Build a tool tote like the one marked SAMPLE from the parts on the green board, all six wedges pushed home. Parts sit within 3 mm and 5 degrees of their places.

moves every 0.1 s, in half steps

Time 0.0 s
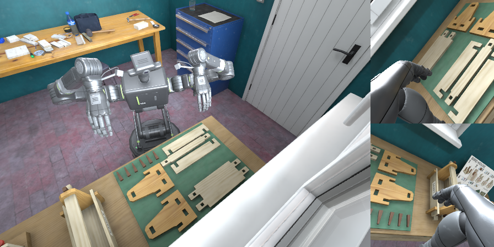C550 R423641370500600500525500403096t515488623i521606624m504606625r487607622l472604602e356638415 L519658422500600500475500597096t515512623i521394624m504394625r487393622l472396602e564653487

R499498502 L499498502
R498492503 L498492503
R498482506498500499500e503492500 L497482505498500499500e500496490
R496468509e502480501 L497468508e500488486
R496456509e504466505 L497458508e500476490
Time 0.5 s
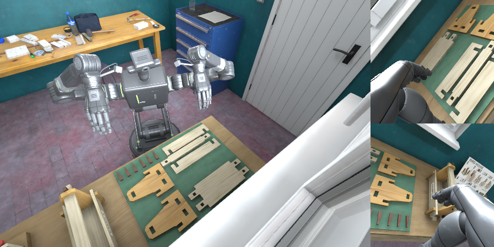C550 R422636371501600499525499403096t515488623i521606624m504606625r487607622l472604602e356636415 L519654423500600499475501597096t515512623i521394624m504394625r487393622l472396602e564652486

R497450508e507458507 L498450506e495466494
R499444504e510454510 L498446503500500500500e491462491
R499446502e509454511 L497446500e492460494
R497454500497500500500e505456511 L497452500e494462498
R497458500e502460511 L499458502e494464501
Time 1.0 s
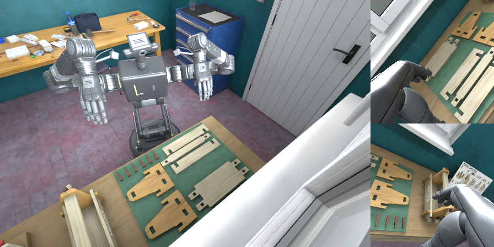C550 R422623372500600498525498403096t515488623i521606624m504606625r487607622l472604602e358624418 L518641424500600499475501597096t515512623i521394624m504394625r487393622l472396602e562641485

R497458500e503460510 L499460502e495466504
R499462502e503460510 L499460502e497464505
R499460502e502458511 L499458502e495462504
R500456500e506456512 L497456500e493462503
R500462500e506460509 L497462500e496466502
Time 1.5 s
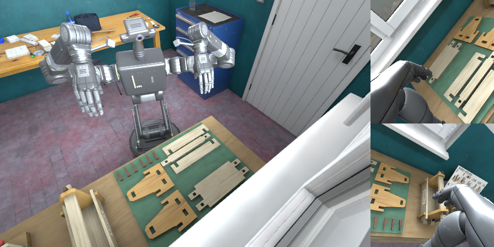C550 R422612372500600498524498403096t515488623i521606624m504606625r487607622l472604602e358613421 L518630424500600499475501597096t515512623i521394624m504394625r487393622l472396602e561631486

R498462499e504460508 L498460499e496466502
R497458500e503456510 L500456500e495462504
R497456500501500498500e505454511 L499456502e493462503
R497460500e506458509 L499458502e494466501
R500462500500500500500e507460507 L498460499e494468498
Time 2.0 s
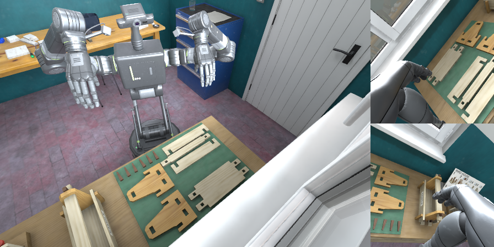C550 R422602371501600499525499403096t515488623i521606624m504606625r487607622l472604602e359602424 L519620424500600499475501597096t515512623i521394624m504394625r487393622l472396602e560622486

R498460499e507460507 L498460499e494466498
R498460499500500500500e507460507 L498460499e494468498
R499464502e505462506 L500462500e493470495
R500466500e505464506 L500464500500500500500e495472494
R498466499500500500500e505466503 L497468500e493476493
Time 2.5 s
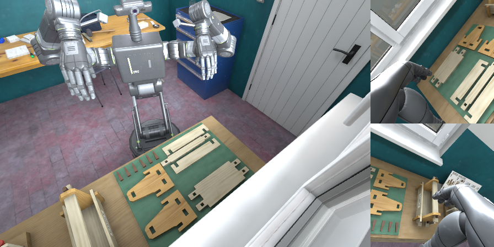C550 R422593371501600499525499403096t515488623i521606624m504606625r487607622l472604602e361592426 L519611423500600500475500597096t515512623i521394624m504394625r487393622l472396602e558614486

R498474499e502468501 L497474500e496480492
R498484499e497478500 L498484499e497490493
R498496499500500500500 Le497498493
R497500500 L499498502502500501500
hold
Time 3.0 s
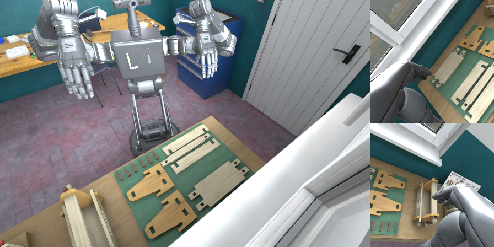C550 R423591370500600500525500403096t515488623i521606624m504606625r487607622l472604602e361588426 L519608422499600500475499597096t515512623i521394624m504394625r487393622l472396602e557612484

L498496503
hold
L496498499
L484512474
L457544428499498504500e480512459
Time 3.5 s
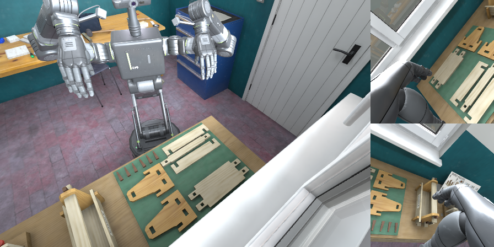C550 R423590370500600500525500403096t515488623i521606624m504606625r487607622l472604602e361588426 L517610419499600500475500597096t515512623i521394624m504394625r487393622l472396602e557612483

L426586382500496507500e462520432
L399622355499498509500e448530417
L385644358497500508500e441540414
L386646381495502507500e439542423
L404624418494502505500e448538442
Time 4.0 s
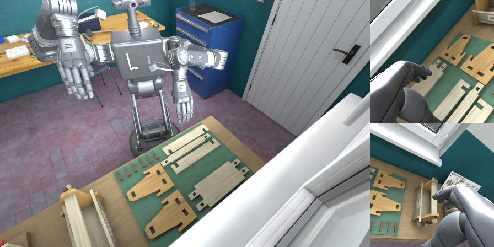C550 R422591370500600500525500403096t515488623i521606624m504606625r487607622l472604602e361588426 L491644385493600500475498597096t515512623i521394624m504394625r487393622l472396602e543620463

L439574457e469522468
L473532486
L496506499497500500500
hold
hold
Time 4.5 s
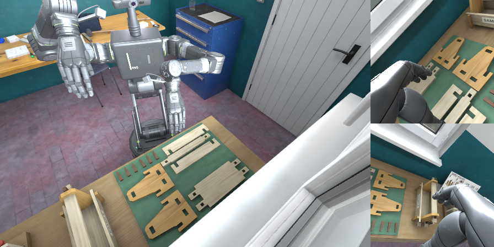C550 R422590370500600500525500403096t515488623i521606624m504606625r487607622l472604602e361587426 L485651382492600498475500597096t515512623i521394624m504394625r487393622l472396602e539623459

hold
hold
hold
L499494504
hold
hold
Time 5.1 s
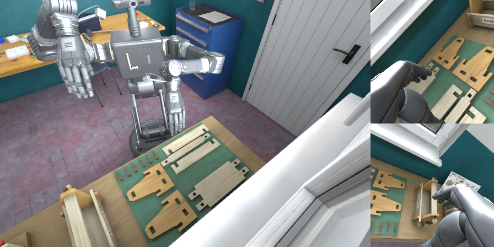C550 R422590370500600500525500403096t515488623i521606624m504606625r487607622l472604602e361587426 L485650382492600498475500597096t515512623i521394624m504394625r487393622l472396602e539623459

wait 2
R500498503
R504498505502500497500
R509500509505498493500
R515502510505498489500
R518504513509498484500e493502500
R521506515511498481500e492500501
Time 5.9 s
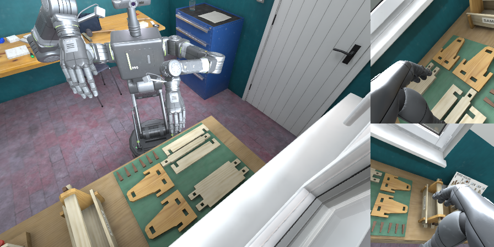C550 R426591372508600504526502403096t515488623i521606624m504606625r487607622l472604602e360588426 L485650382492600498475500597096t515512623i521394624m504394625r487393622l472396602e539623459

R526504518513498478500e492502501
R531504522517498473500e491506499
R535500527521500471500e490504500
R535500530524500466500e486506500
R537496534528500464500e486508500
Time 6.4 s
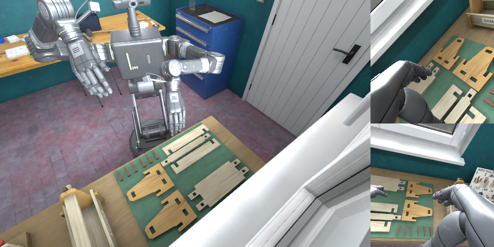C550 R435592378532593520528511405096t515488623i521606624m504606625r487607622l472604602e357589426 L485650382492600498475500597096t515512623i521394624m504394625r487393622l472396602e539623459

R538490539533502460500e484510498
R539482542539504459500e483510500
R536476543544504455500e480510501
R533468543549506454500e480512501
R530458541555508453500e480514501
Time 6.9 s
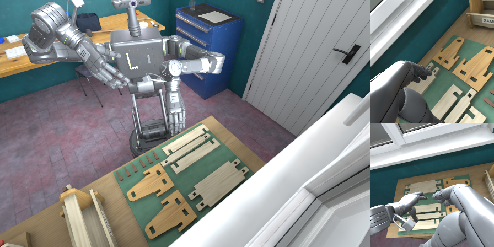C550 R446586389563562547534533412096t515488623i521606624m504606625r487607622l472604602e352592426 L485650382492600498475500597096t515512623i521394624m504394625r487393622l472396602e539623459

R525448537561508452500e479512502
R517442531566510451500e476512503
R509434526572510453500e475514504
R500430514579510453500e476516503
R492424501584510454500e476518503
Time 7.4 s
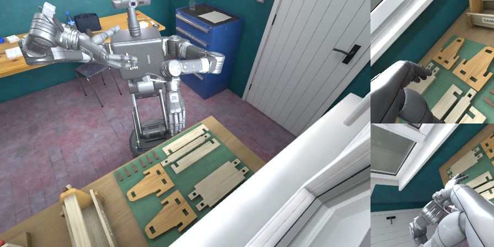C550 R450569396581495558548563439096t515488623i521606624m504606625r487607622l472604602e346595427 L485650382492600498475500597096t515512623i521394624m504394625r487393622l472396602e539623459

R482426487590510456500e475516504
R472430473594508456500e474516506
R466436459599506457500e475516507
R459446444603504458500e477518506
R456458435608502458500e480514503
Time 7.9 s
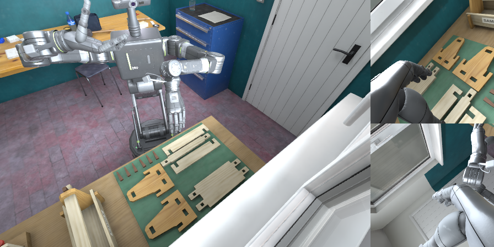C550 R442549385568428515573568495096t515488623i521606624m504606625r487607622l472604602e339599429 L485650382492600498475500597096t515512623i521394624m504394625r487393622l472396602e539623459

R455474425609498459500e482512505
R457492418614496460500e486512502
R459512415615492461500e486514502
R464532416616490460500e486516502
R467548418616488460500e489514502
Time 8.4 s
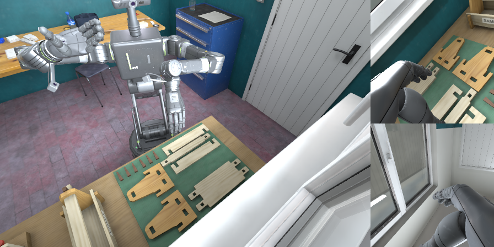C550 R430549360542433439588513546096t515488623i521606624m504606625r487607622l472604602e335602430 L485650382492600498475500597096t515512623i521394624m504394625r487393622l472396602e539623459

R471566426615488458500e489514502
R475576438612488459500
R480586452611486461500
R483596461611488461500
R488608472611490461500e488512504
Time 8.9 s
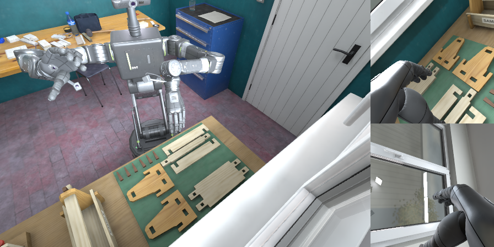C550 R423574343538504408573438528096t515488623i521606624m504606625r487607622l472604602e332606431 L485650382492600498475500597096t515512623i521394624m504394625r487393622l472396602e539623459

R485626482617494462500e485512507
R477636494615500468500e485510507
R471638504608508478500
R464630514595512486500
R459616520582516491500
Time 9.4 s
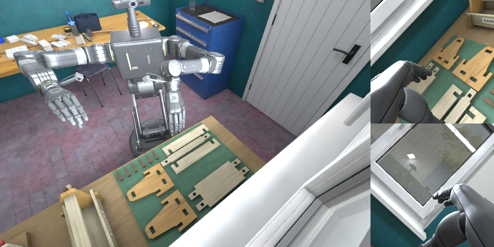C550 R417611342547570445553429454096t515488623i521606624m504606625r487607622l472604602e327610433 L485650382492600498475500597096t515512623i521394624m504394625r487393622l472396602e539623459

R457604523571518496500
R459592527564518499500
R458584529559520500500e485520507
R461574531553520501500
R464564531548518502500
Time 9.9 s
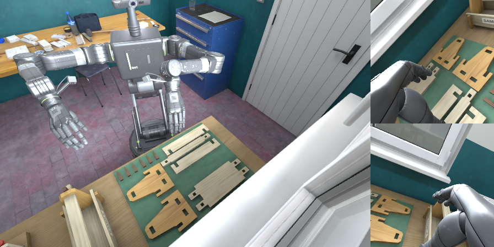C550 R406637350543589484539466414096t515488623i521606624m504606625r487607622l472604602e323614436 L485650382492600498475500597096t515512623i521394624m504394625r487393622l472396602e539623459

R468554531542516503500
R472544529535516503500
R477536526528514502500
R482526522522510503500
R486520517518508503500
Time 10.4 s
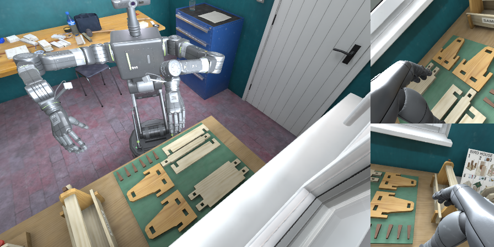C550 R398649358541591506527494404096t515488623i521606624m504606625r487607622l472604602e321615438 L485650382492600498475500597096t515512623i521394624m504394625r487393622l472396602e539623459

R492512511512506501500
R497506508
R499500504502500501500
hold
hold
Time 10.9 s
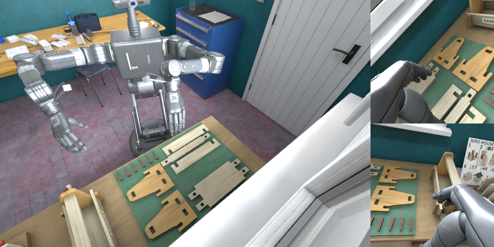C550 R397651359541591510525500403096t515488623i521606624m504606625r487607622l472604602e320615438 L485650382492600498475500597096t515512623i521394624m504394625r487393622l472396602e539623459

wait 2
R502496504
R504494505
hold
R502494504
hold
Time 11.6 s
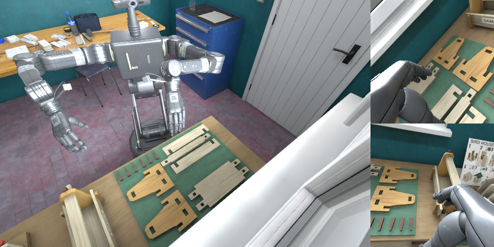C550 R397650359541591510525500403096t515488623i521606624m504606625r487607622l472604602e320615438 L485650382492600498475500597096t515512623i521394624m504394625r487393622l472396602e539623459

hold
B501500501
B507497507
B518493518
B531489531
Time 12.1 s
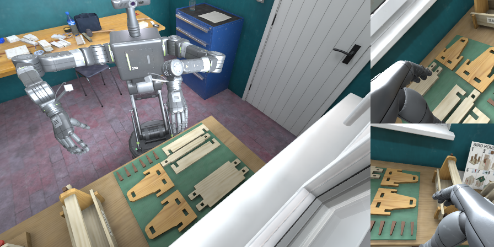C550 R402649355541591511528499404096t515488623i521606624m504606625r487607622l472604602e322615432 L489649380492600497472501596096t515512623i521394624m504394625r487393622l472396602e540623458

B542487542
B551484551
B556482556
B557482557
B557482557
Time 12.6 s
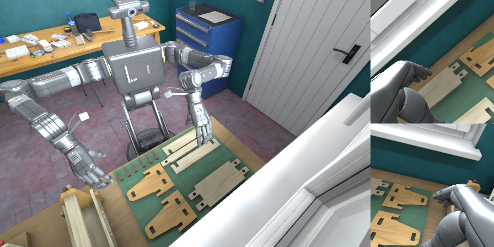C550 R433651321538591520546500411096t515488623i521606624m504606625r487607622l472604602e338615385 L513650362493600496454500589096t515512623i521394624m504394625r487393622l472396602e548623451

B552484553
B546486547
B537488538
B526491526
B513495513
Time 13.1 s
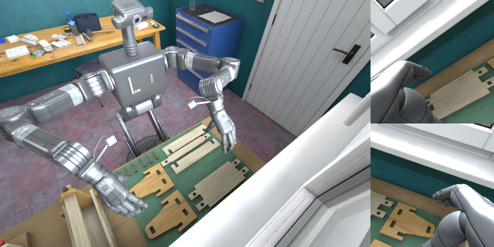C550 R460651302534591525558500419096t515488623i521606624m504606625r487607622l472604602e358615349 L534651354493600495442500581096t515512623i521394624m504394625r487393622l472396602e556623448

hold
hold
hold
hold
hold
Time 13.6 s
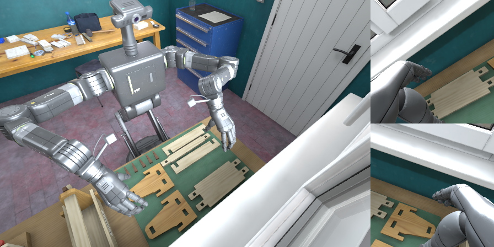C550 R459650303534591524558500419096t515488623i521606624m504606625r487607622l472604602e359615348 L533650356493600495442500581096t515512623i521394624m504394625r487393622l472396602e556623447

hold
hold
hold
hold
hold
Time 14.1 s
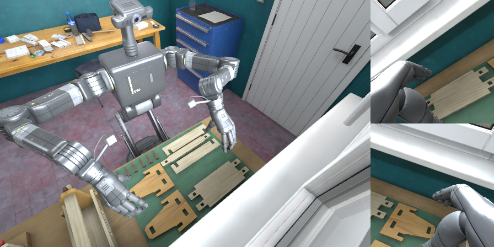C550 R459650303535591524558500419096t515488623i521606624m504606625r487607622l472604602e359615348 L533650355493600495442500581096t515512623i521394624m504394625r487393622l472396602e556623447

hold
Ri499500500m500491500r500498500
Ri497500500m500470494r500475500l501490505
Ri495500500m501447474r501445484l504460505
Ri495500500m502449453r502441459l507438484
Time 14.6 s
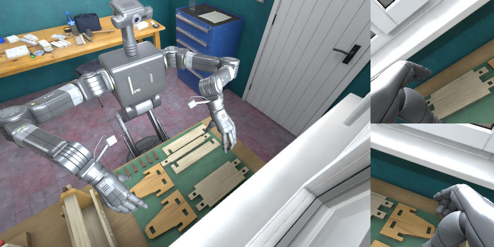C550 R460650302534591525558500419087t515488623i518605624m504574618r488578620l473590608e359615348 L533650355493600495442500581096t515512623i521394624m504394625r487393622l472396602e556623447

Rm502470457r502462446l506448457
Rr502487462l503475456
Rl500497475
Rr500500496l500500493
Rm500500499r500500498l501500498
Rl501500498
